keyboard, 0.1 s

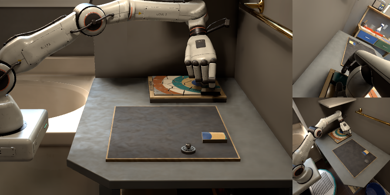R 237 491 1573, 17 99 -1, -8 0 -100, 20, tips 24 37 155, 24 94 157, 9 64 89, -14 61 79, -31 60 72. Base. Camera 535, 0 32 95, 100 0 0

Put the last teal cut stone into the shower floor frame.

> f3 x16
